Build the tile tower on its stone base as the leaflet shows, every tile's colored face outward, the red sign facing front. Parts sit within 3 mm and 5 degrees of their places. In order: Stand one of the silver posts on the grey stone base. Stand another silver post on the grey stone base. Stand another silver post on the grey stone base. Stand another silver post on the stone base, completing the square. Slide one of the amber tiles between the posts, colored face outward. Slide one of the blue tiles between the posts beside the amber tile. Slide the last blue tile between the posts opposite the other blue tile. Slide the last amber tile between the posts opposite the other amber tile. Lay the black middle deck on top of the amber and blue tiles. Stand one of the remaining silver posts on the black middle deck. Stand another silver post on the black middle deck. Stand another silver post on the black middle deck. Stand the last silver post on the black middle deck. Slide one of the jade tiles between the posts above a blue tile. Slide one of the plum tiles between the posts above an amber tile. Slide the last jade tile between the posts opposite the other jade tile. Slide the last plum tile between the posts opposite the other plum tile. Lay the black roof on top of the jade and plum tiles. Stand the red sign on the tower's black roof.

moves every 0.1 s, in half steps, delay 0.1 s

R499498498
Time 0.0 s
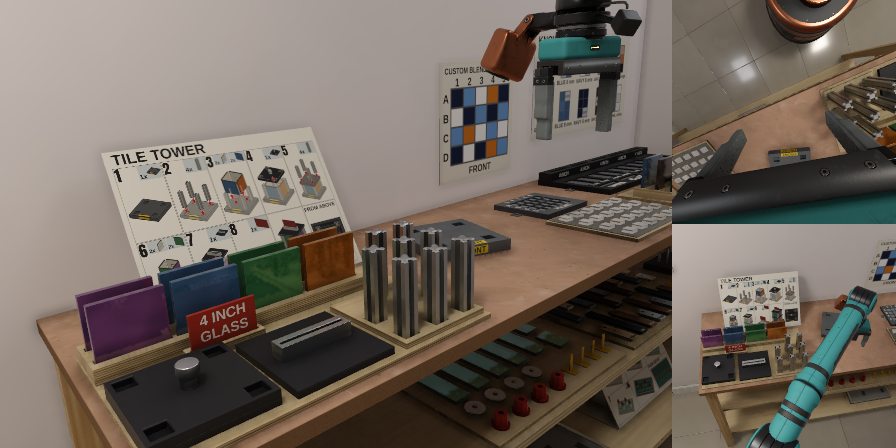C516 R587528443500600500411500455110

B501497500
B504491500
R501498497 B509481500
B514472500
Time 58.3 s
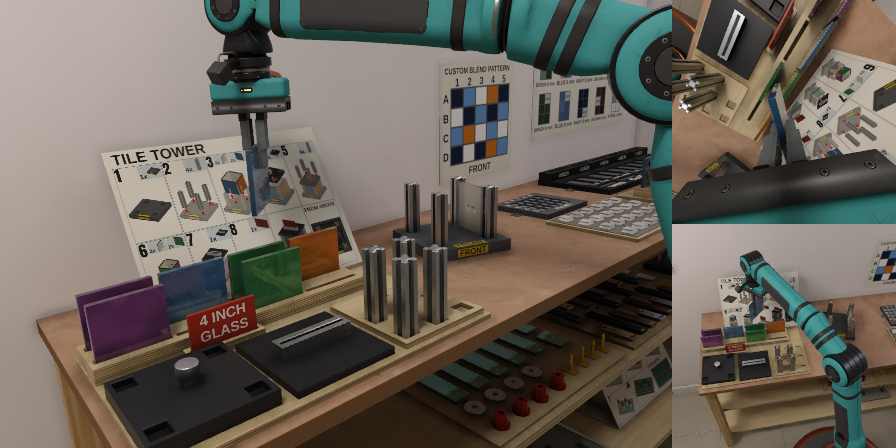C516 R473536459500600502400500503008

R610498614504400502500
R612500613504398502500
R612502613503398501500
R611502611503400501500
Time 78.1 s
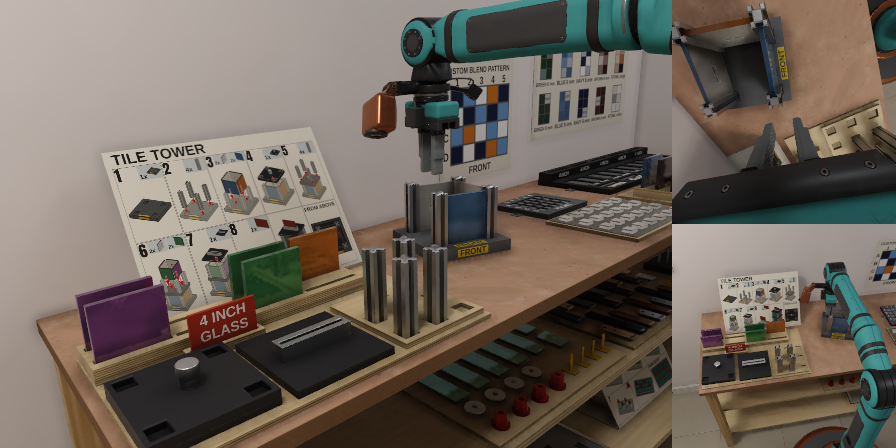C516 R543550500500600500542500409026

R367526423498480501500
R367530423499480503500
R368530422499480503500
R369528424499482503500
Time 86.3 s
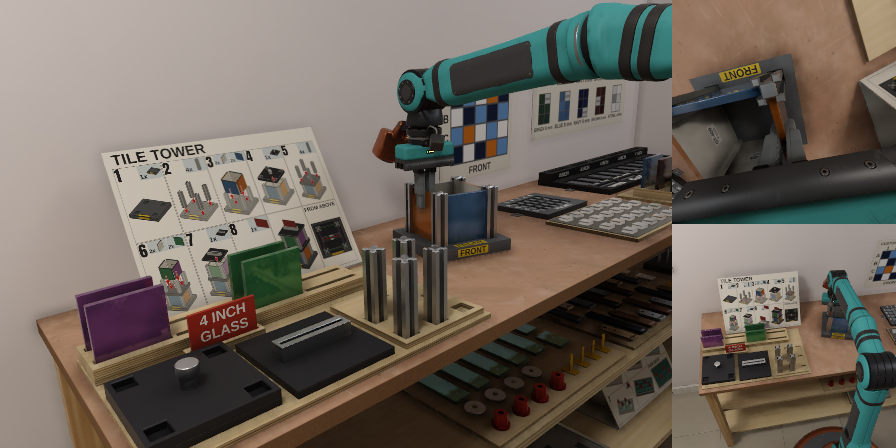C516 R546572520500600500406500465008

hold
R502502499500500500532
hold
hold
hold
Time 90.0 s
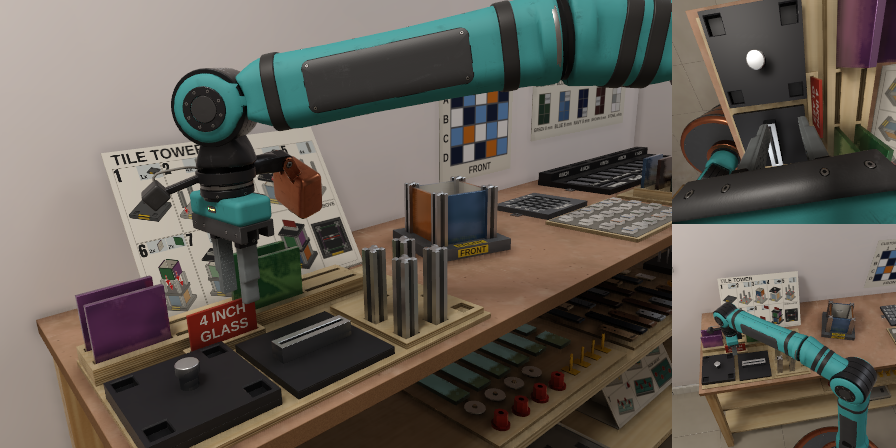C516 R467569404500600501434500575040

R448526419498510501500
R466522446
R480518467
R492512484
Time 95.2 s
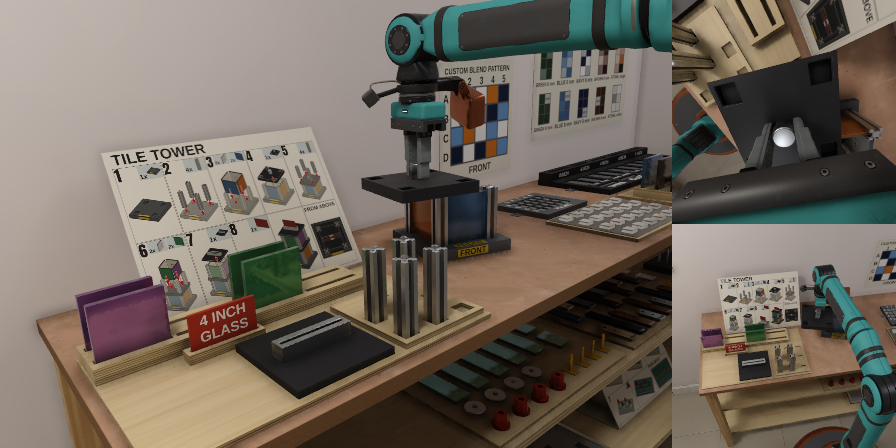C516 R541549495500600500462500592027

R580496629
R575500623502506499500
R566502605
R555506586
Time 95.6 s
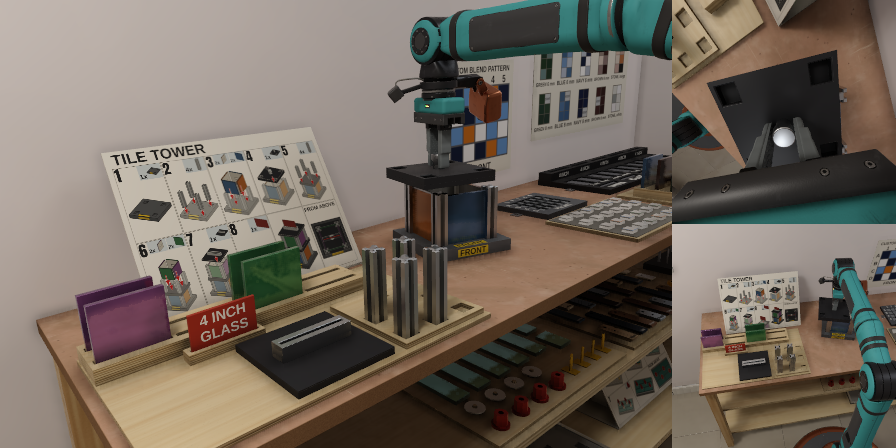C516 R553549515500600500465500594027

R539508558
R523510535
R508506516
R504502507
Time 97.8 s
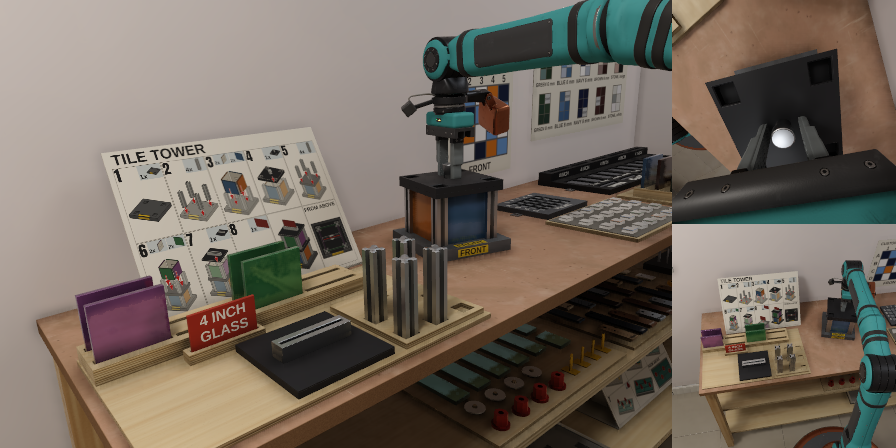C516 R559557526500600499466501594040

R501486497
R501472497
R501450497
R498432497
R492426484500498500500
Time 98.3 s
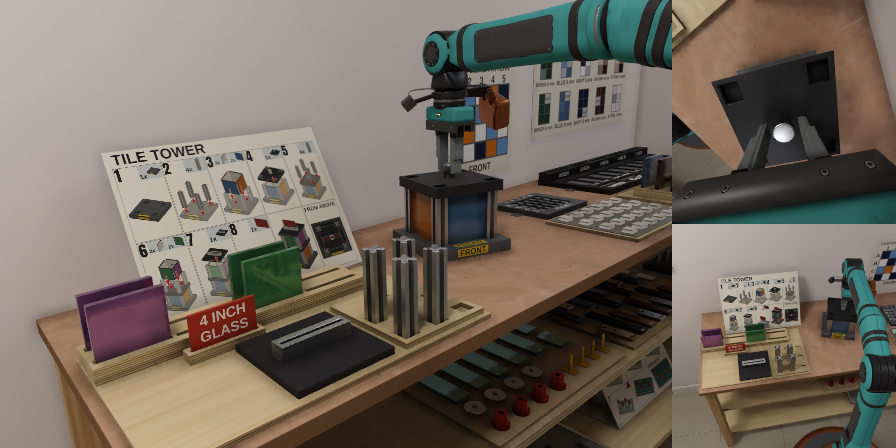C516 R559552525500600499466501594040

R482432469500496500500
R466448443500494500500
R453466419500492500500
R439486392501488502500
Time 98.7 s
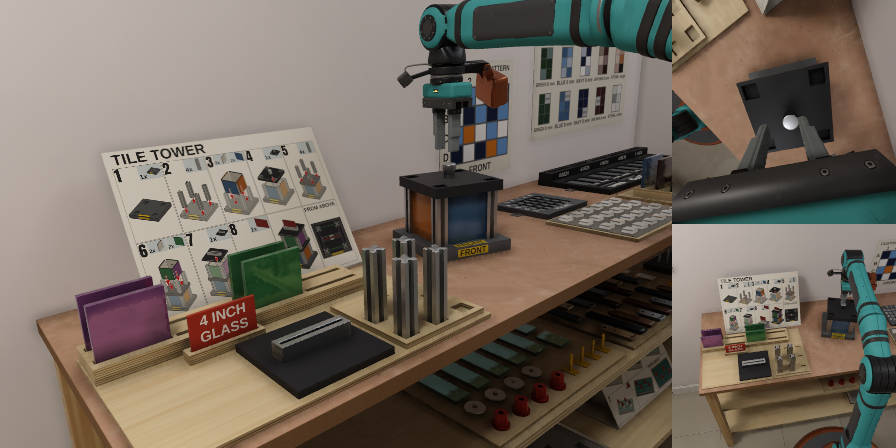C516 R556542521500600499464501593040

R435502370501484502500
R436518358500482500500
R441526352498480501500
R447532350498480501500
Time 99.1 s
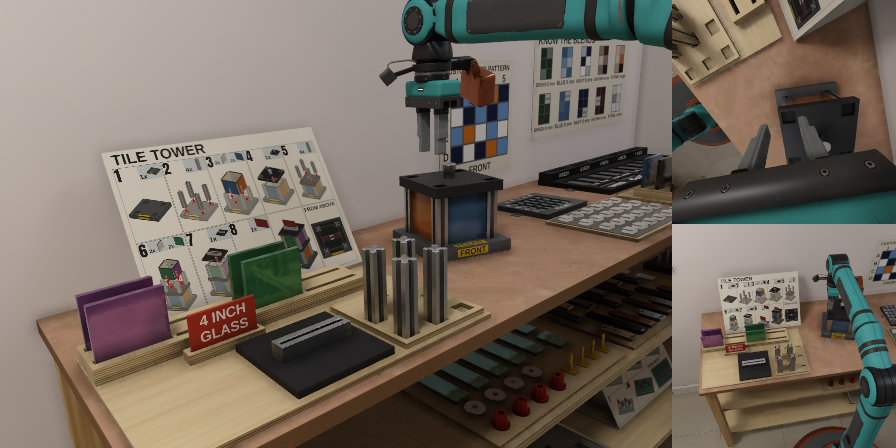C516 R544542497501600500455500589040

R452532349498480501500
R453534348498480501500
R454534350498482501500
R456534352499484503500
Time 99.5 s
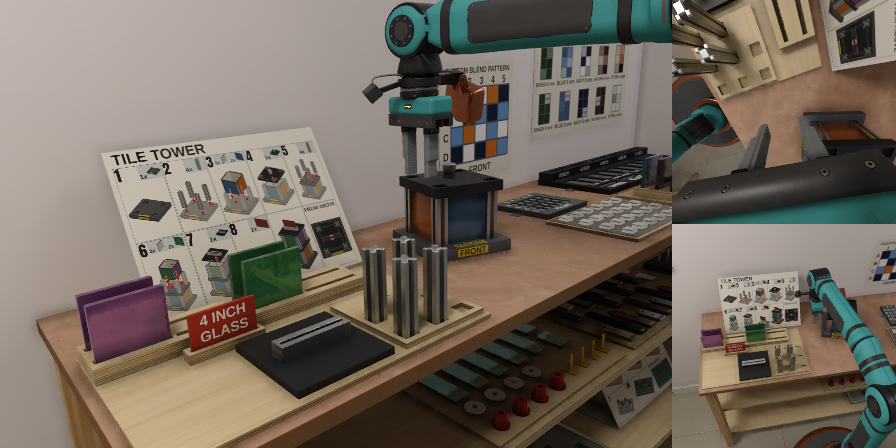C516 R536547474501600500446500584040

R457532358499488503500
R462532376498492501500
R468532399
R477530434498498501500
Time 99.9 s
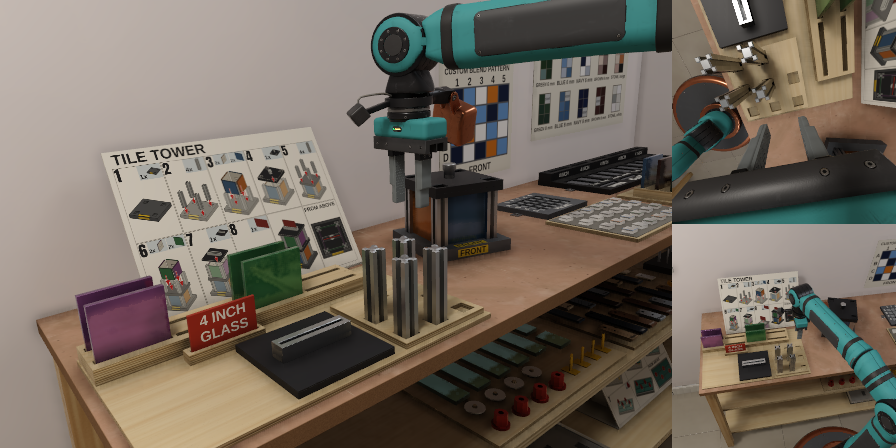C516 R528554447500600501439500579040

R487526458
R497516481
hold
hold
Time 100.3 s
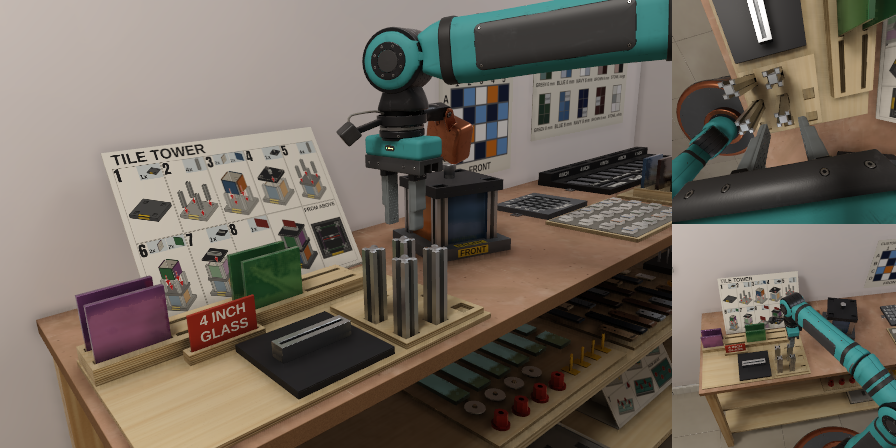C516 R525558441500600500439500579040

hold
R502510499
R500524500
R500546500
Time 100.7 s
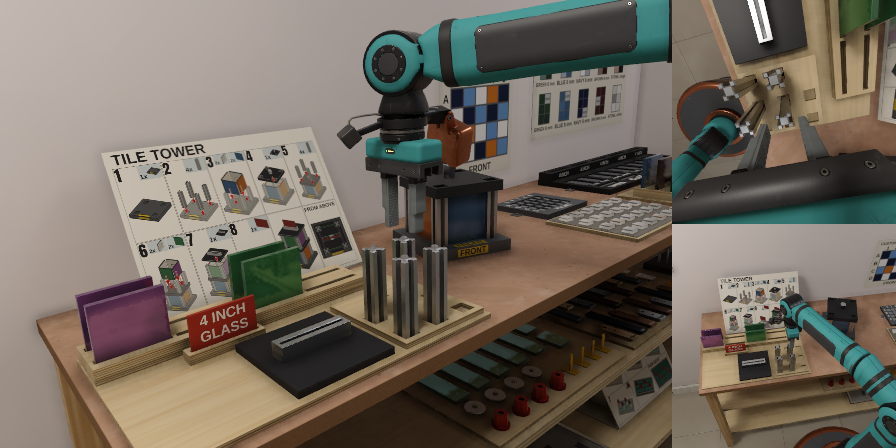C516 R525560440500600500439500579040

R502562499
R502560499
R503546498
R502524499
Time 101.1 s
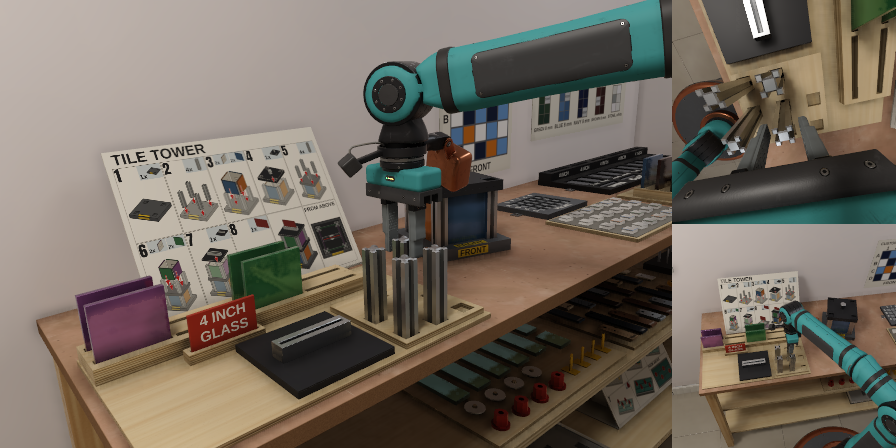C516 R525570441500600500439500579040

hold
hold
hold
R502496499500500500460
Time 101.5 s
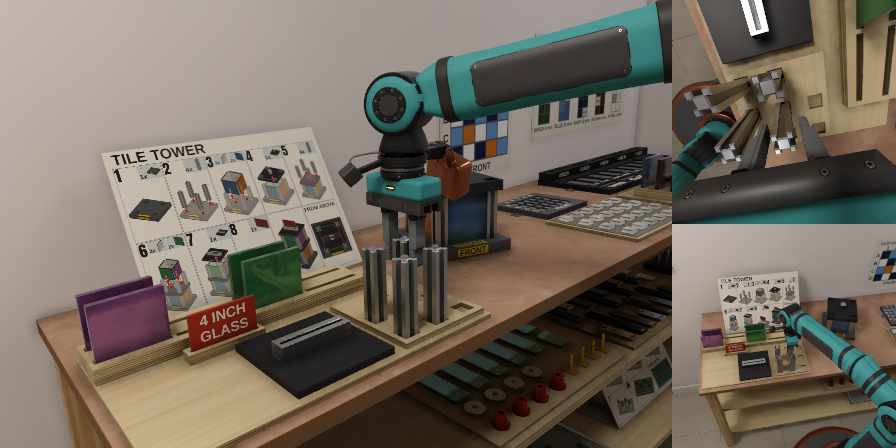C516 R525572440500600500439500579040

hold
hold
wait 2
R502488499
R503476501
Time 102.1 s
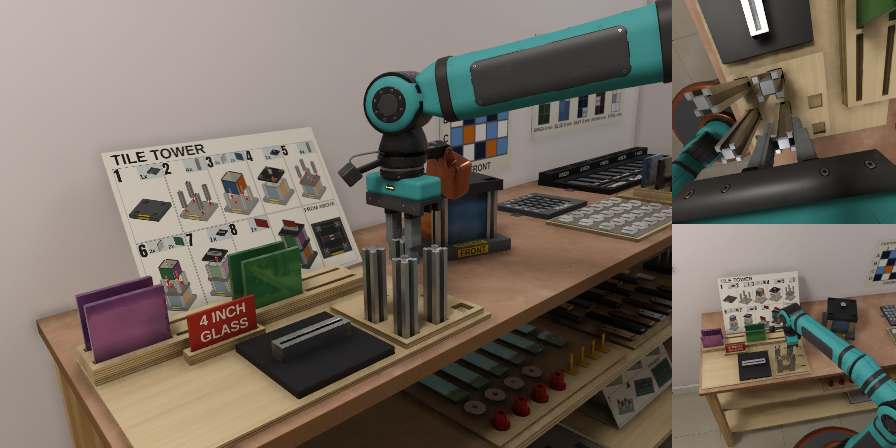C516 R525572440500600500439500579024

R505454504
R510436508
R522420526500502500500
R537414548500504500500
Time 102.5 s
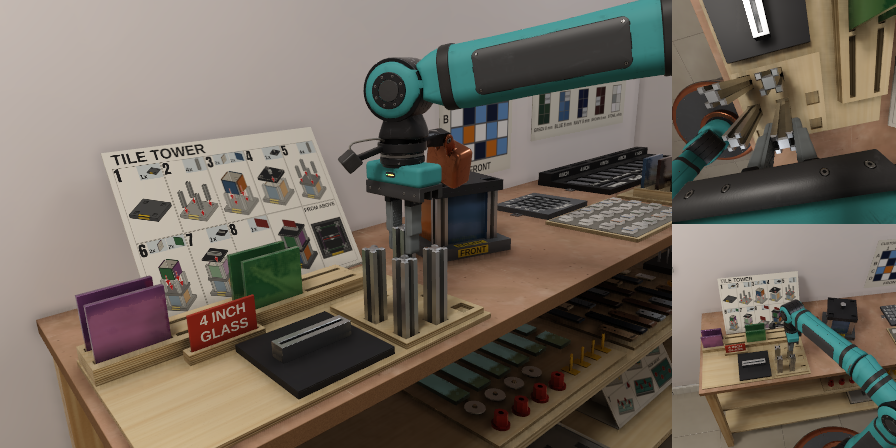C516 R526564441500600500439500579024

R555414574500508500500
R567418592500510500500
R576424606502514499500
R580430612502516499500
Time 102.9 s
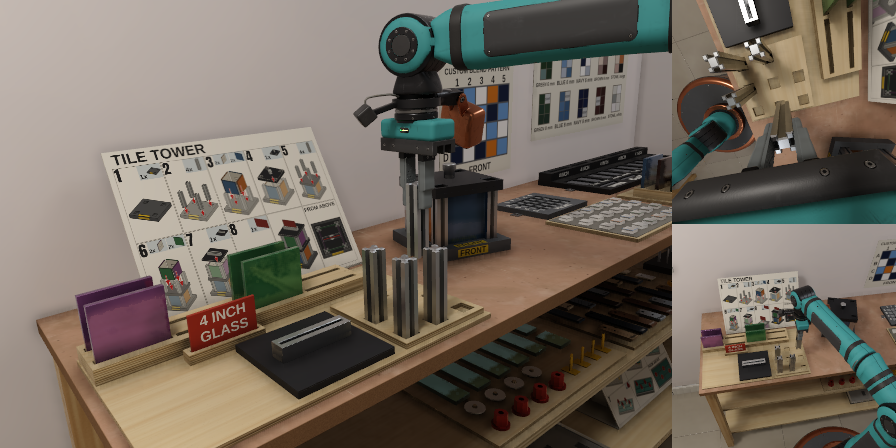C516 R535550454499600499442500582024

R583436616502518499500
R585442619502518499500
R586450621502518499500
R587458622502518499500
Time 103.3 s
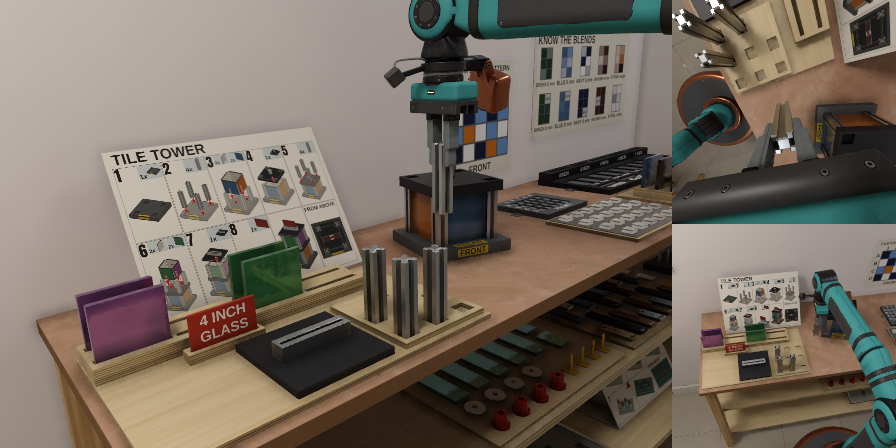C516 R547540472499600499450500587024

R588466624502518499500
R588472624502518499500
R587480622502514499500
R584486617502512499500
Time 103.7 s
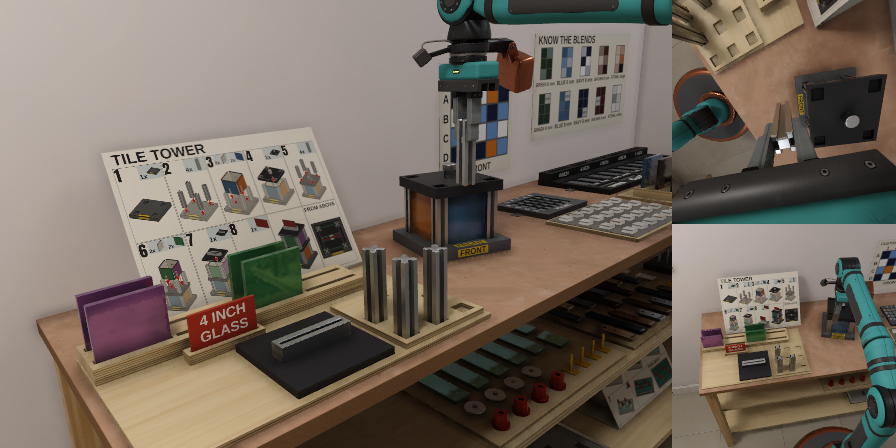C516 R564533497499600499461500592024

R574496602
R560502582502506499500
R540508553
R523512530
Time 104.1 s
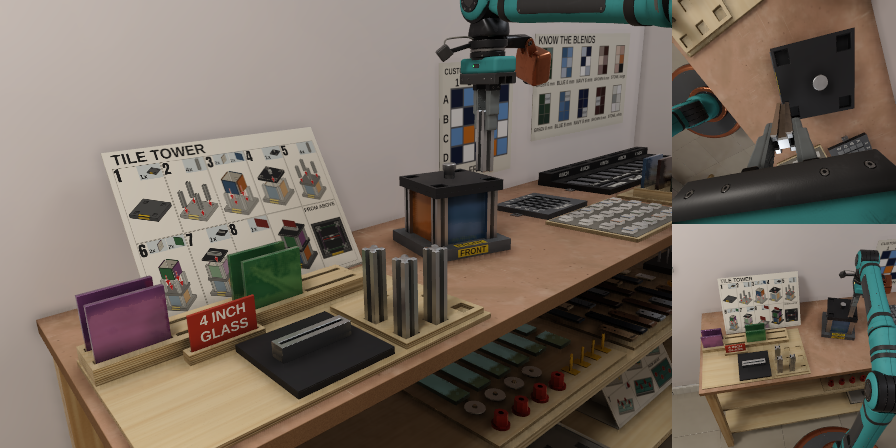C516 R576533514499600500465500594024

R511510512
hold
R503500501
hold
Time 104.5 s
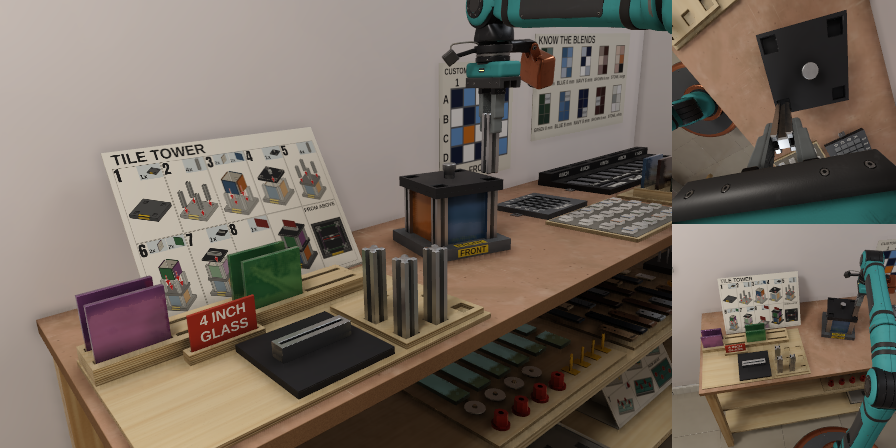C516 R578534517499600500466500594024

hold
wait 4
R498496497
hold
hold
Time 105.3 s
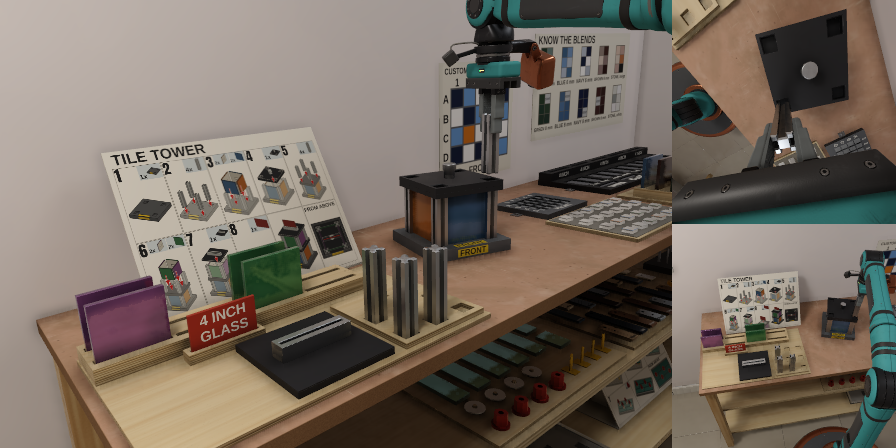C516 R578534517499600500466500594024

R501498497
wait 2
R502504499
R502512499
R502520499
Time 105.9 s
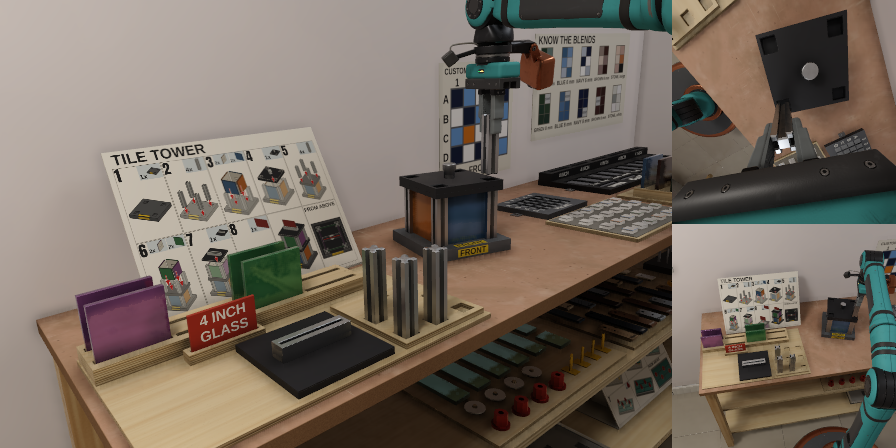C516 R578535517499600500466500594024

R501524497
R501522497
R501516497
hold
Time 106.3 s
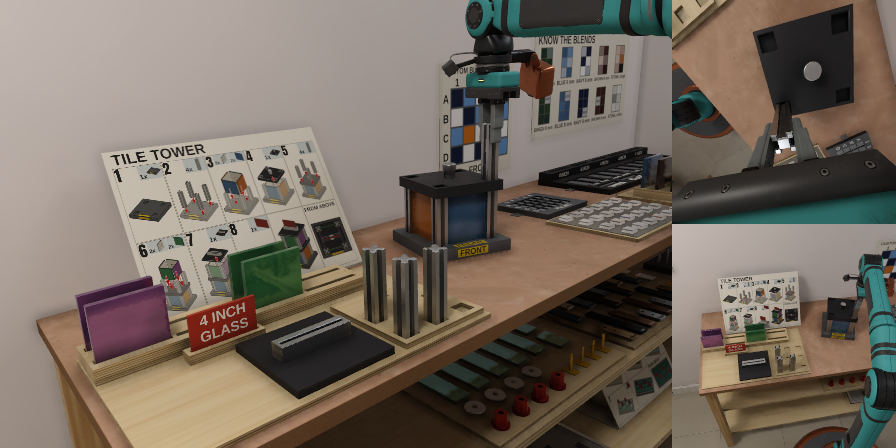C516 R578540517499600500466500594024

hold
R502502499499500498514
hold
hold
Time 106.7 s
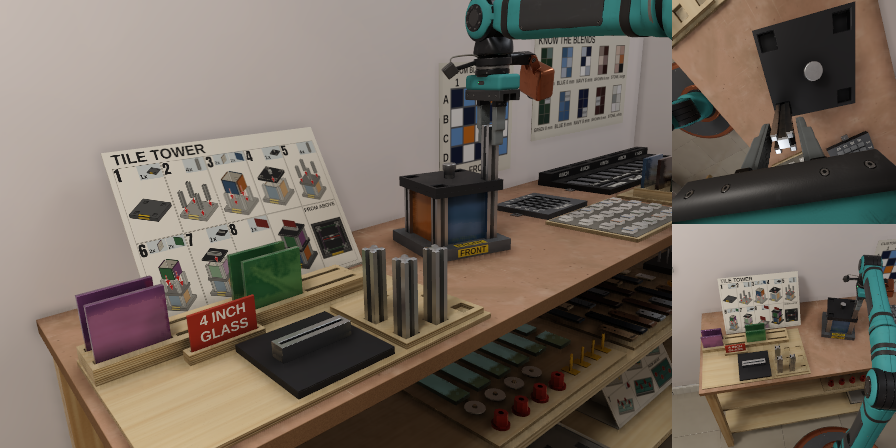C516 R578541517500600500466500594038

hold
R501496497
R499488498
R499476498
R501454497
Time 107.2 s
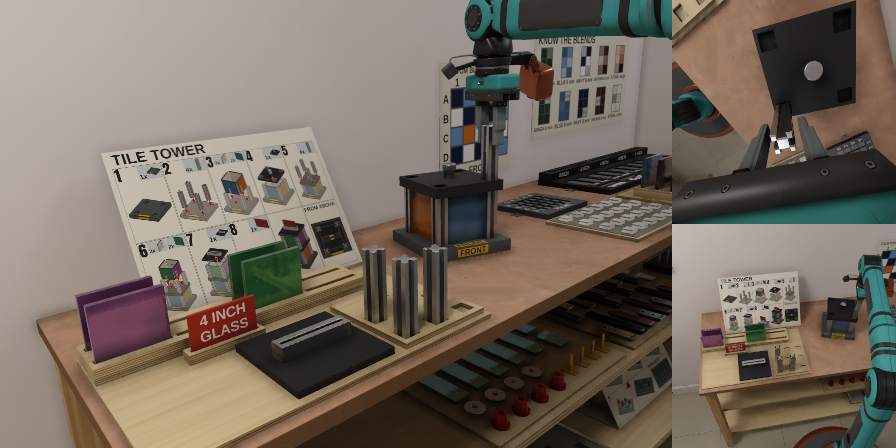C516 R578539517500600500466500594038

R501436497
R497428492
R493434486
R483448468500498500500
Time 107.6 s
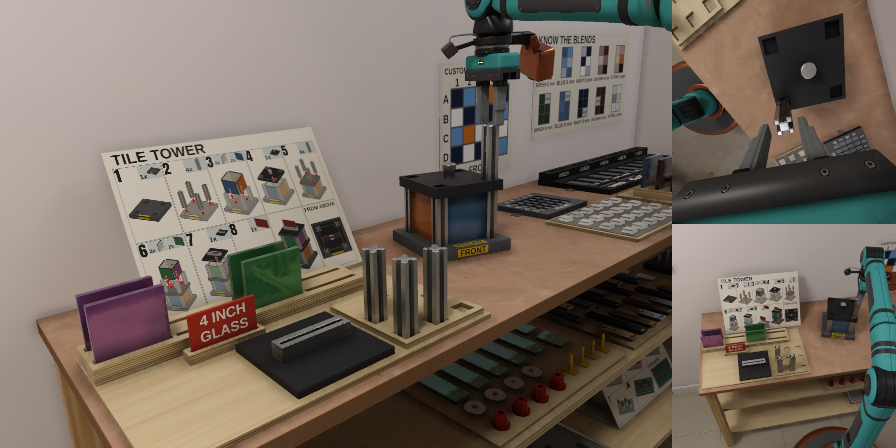C516 R577528516500600500466500594038

R473462449500496500500
R459482421500494500500
R449498402501492502500
R439518384501490502500
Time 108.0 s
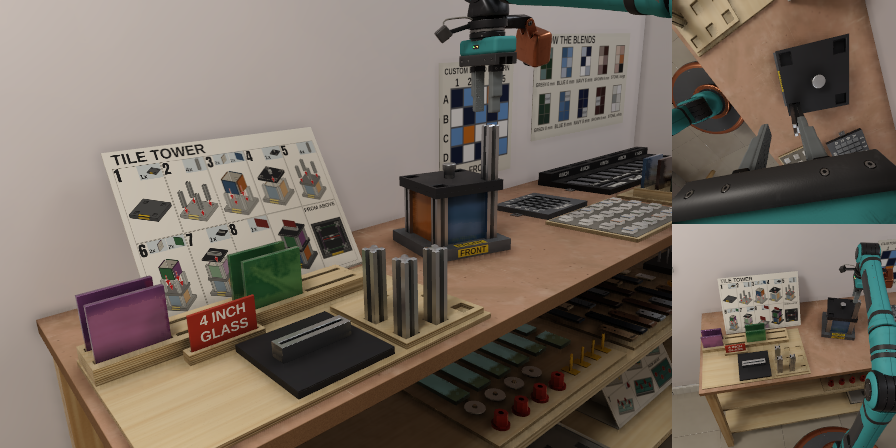C516 R571524505500600500463500593038

R436530377500488500500
R437544374498486501500
R438550373498486501500
R441556373498484501500
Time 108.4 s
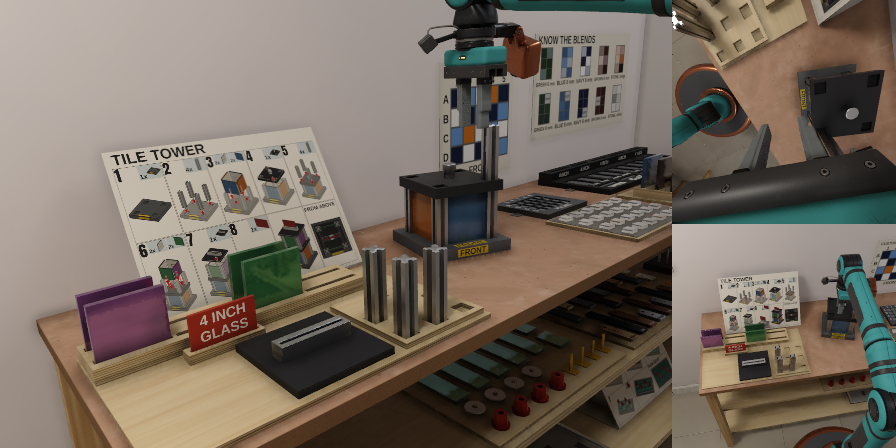C516 R561530486500600500457500590038

R444558374498484501500
R444560374498484501500
R446558373498484501500
R445556371498484501500
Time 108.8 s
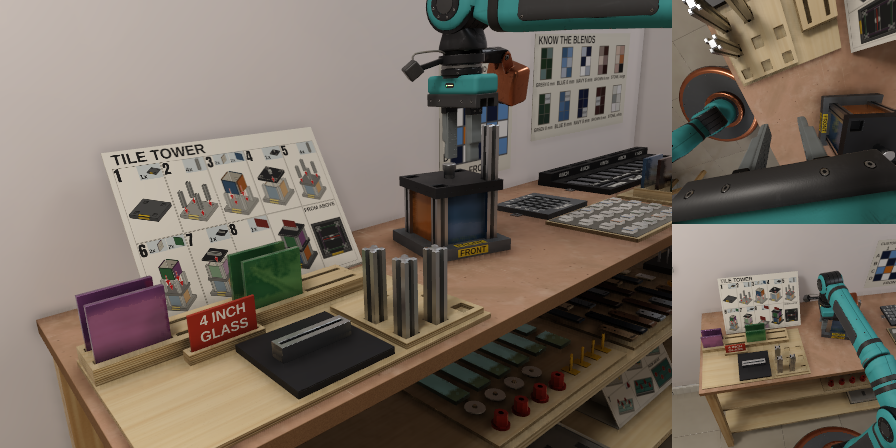C516 R550541461501600500447500585038

R445552371499486503500
R445552375499488503500
R448550383498490501500
R455548400498492501500
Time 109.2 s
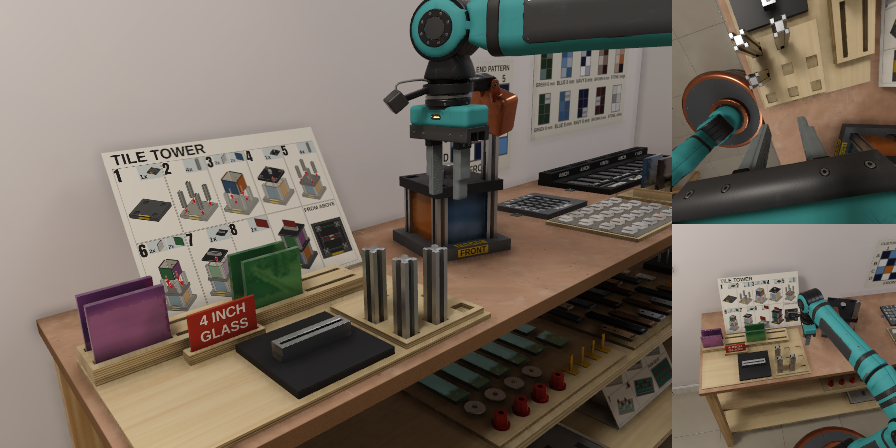C516 R540551440500600501441500581038

R464542421498494501500
R476534446
R489526469
R496516486
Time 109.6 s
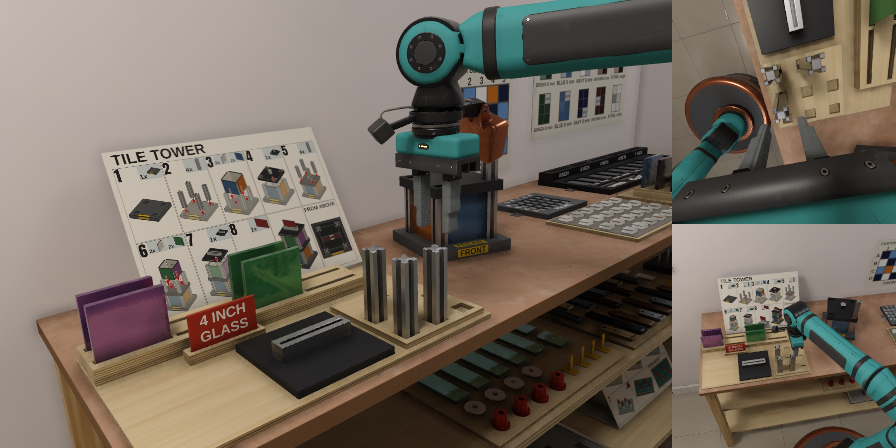C516 R535557429500600500439500579038

hold
R501500497
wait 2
R502510499
R502524499
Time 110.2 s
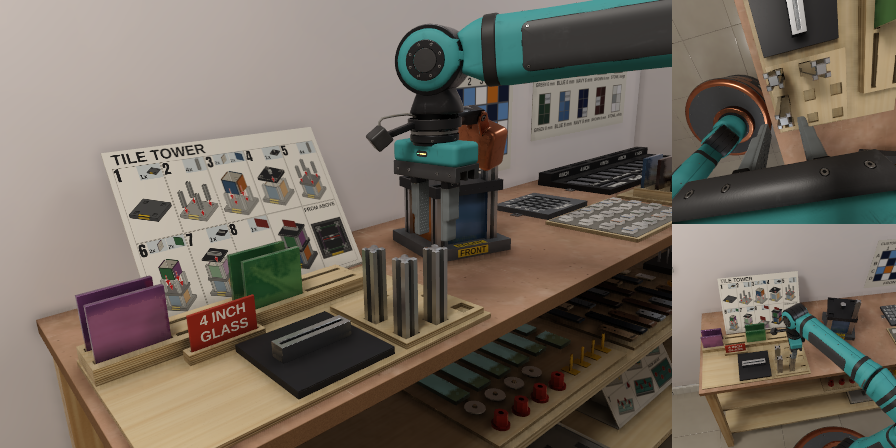C516 R535559428500600500439500579038

R502546499
R502560499
R502558499
R502546499
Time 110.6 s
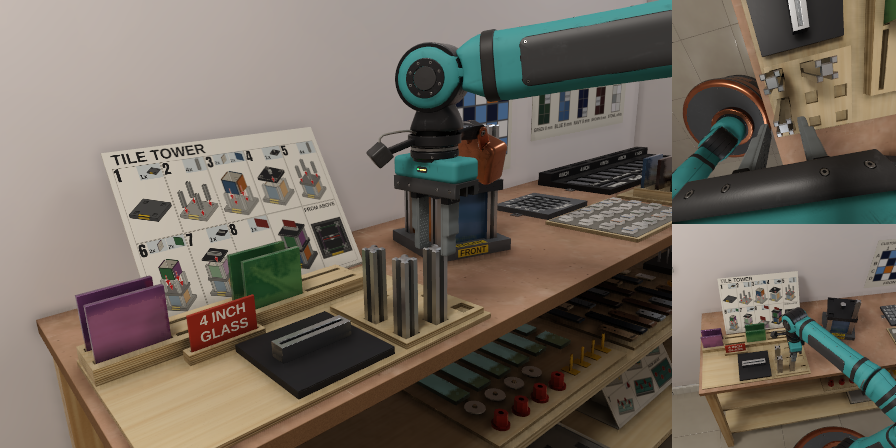C516 R535565428500600500439500579038

R502524499
R502510499
hold
hold
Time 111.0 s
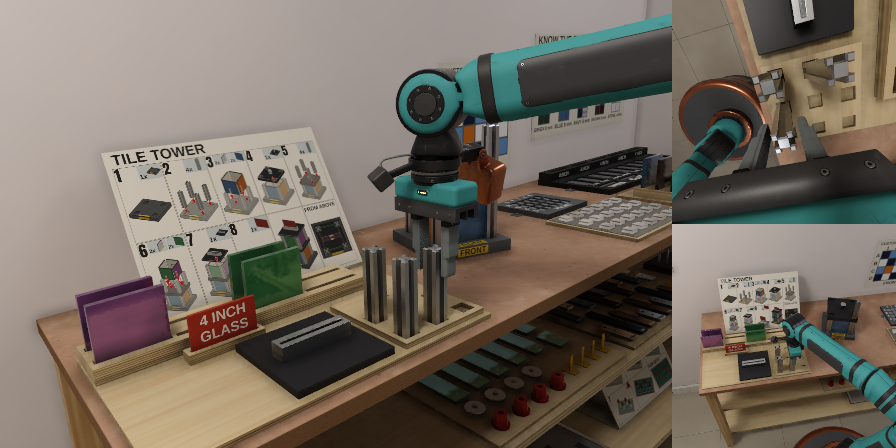C516 R535572428500600500439500579038

hold
R502498499500500500462
hold
hold
hold
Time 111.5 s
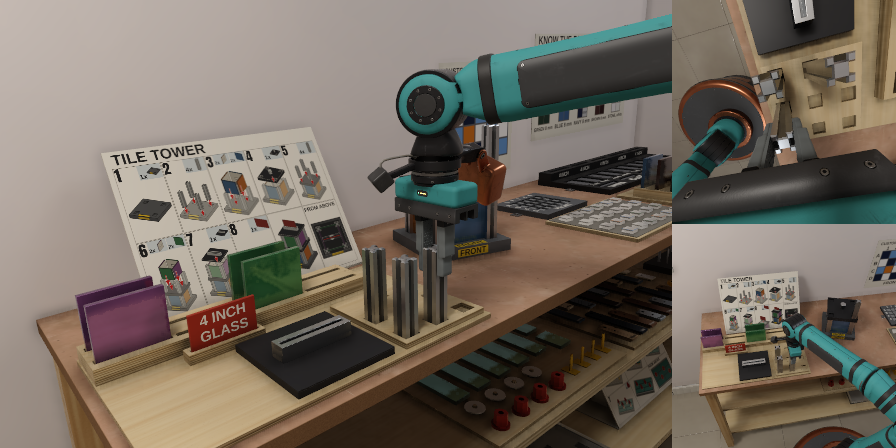C516 R535572428500600500439500579024

R502496499
R502488499
R502476499
R503456501
R504436507
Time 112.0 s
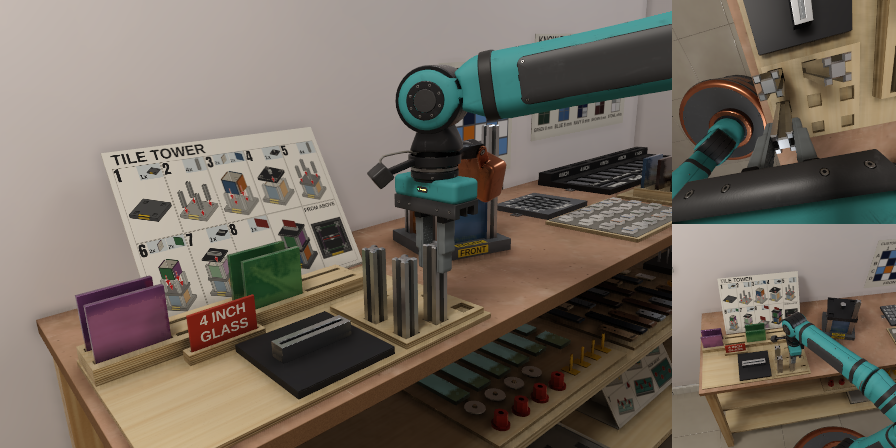C516 R535569428500600500439500579024

R509422528
R515416550
R522416579500502500500
R530420602502506499500
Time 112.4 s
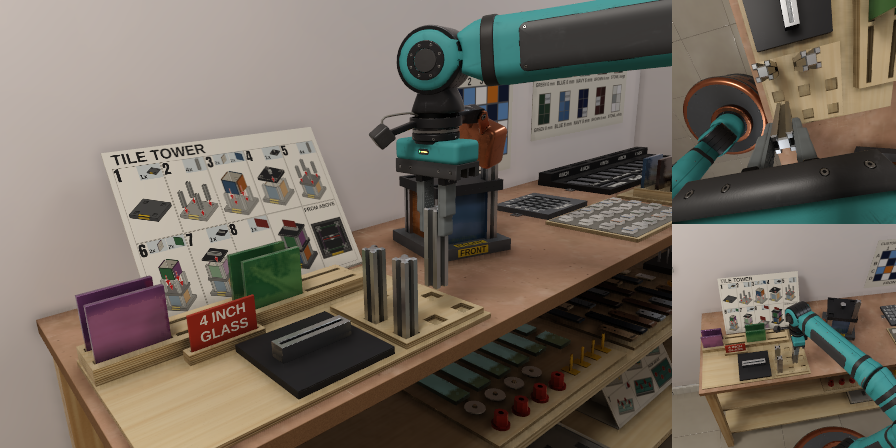C516 R536557434500600500439500579024

R536426618502508499500
R542432626502510499500
R545436629502510499500
R547438630502512499500
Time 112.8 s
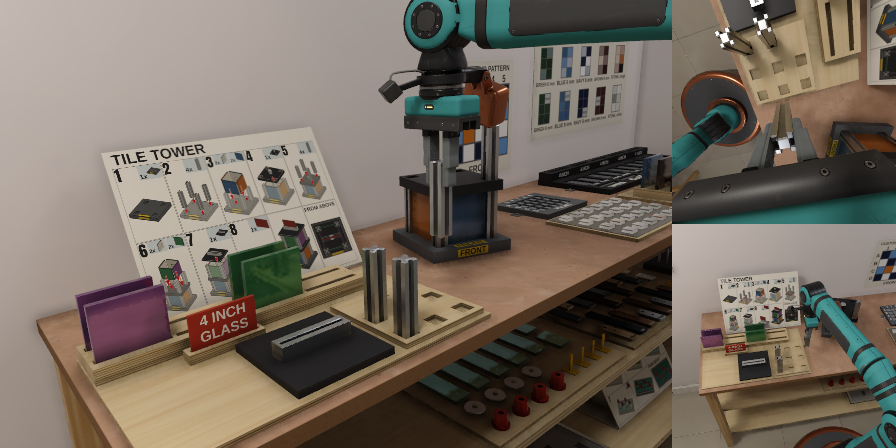C516 R543543457500600499443500582024

R551440630502514499500
R551440630502514499500
R554442630502514499500
R554446630502514499500
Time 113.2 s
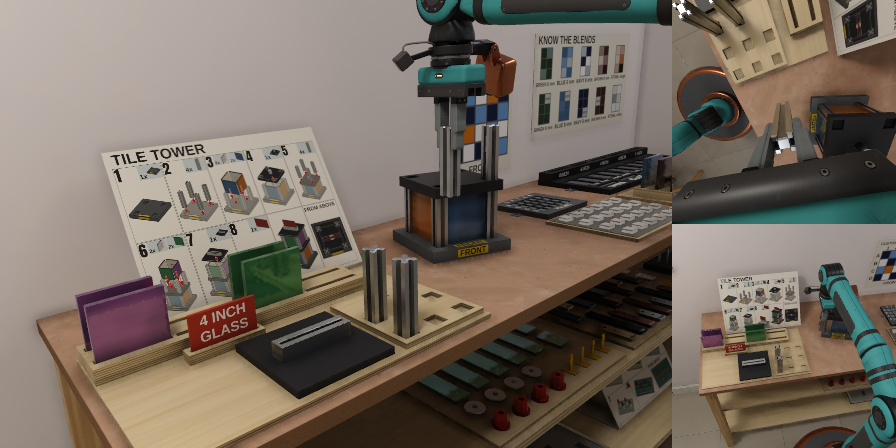C516 R551532480500600499450500587024

R553454633502514499500
R551460637502514499500
R544468641502514499500
R539476645500514500500
